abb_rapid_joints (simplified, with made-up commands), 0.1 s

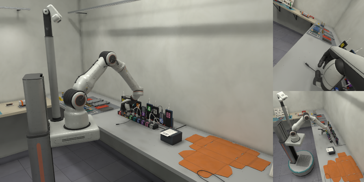R joints -24 43 96 -110 -60 85, 499 362 860, -14 0 -99, -16 99 2, 4, tips 24 49 155, 25 85 157, 9 62 105, -14 57 94, -31 55 85. Torso joints 578. Base. Camera -56 -1384 1538, 35 91 -24, 93 -36 -1
MoveAbsJ [-24.3,43.1,96.4,-110.2,-60.1,85.0], v10, fine, tool0;
g_MoveTo 3.5;
Set_thumb [24.3,48.5,154.8];
Set_index [25.2,85.2,156.6];
Set_middle [8.9,61.6,105.1];
Set_ring [-14.3,56.7,94.1];
Set_little [-30.6,55.1,84.9];
Set_torso [577.7];
Set_base [0.0,0.0,0.0];

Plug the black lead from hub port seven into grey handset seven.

MoveAbsJ [-25.3,45.0,99.9,-103.9,-54.2,84.9], v300, fine, tool0;
g_MoveTo 3.7;
Set_thumb [24.5,48.3,155.1];
Set_index [25.4,85.2,156.8];
Set_middle [8.8,61.9,105.6];
Set_ring [-14.4,56.6,94.2];
Set_little [-30.3,55.1,84.9];
Set_base [0.0,-0.1,0.0];
